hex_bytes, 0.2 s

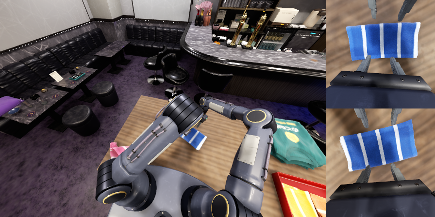R 248 736 469, -17 98 -12, -65 -2 76, 59. L 148 736 394, 21 96 19, 65 1 -76, 57. Base. Camera 822, 0 76 65, 100 0 0

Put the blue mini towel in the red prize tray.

80385E89A85C8476D97758328678A383C7C76D4743800800800
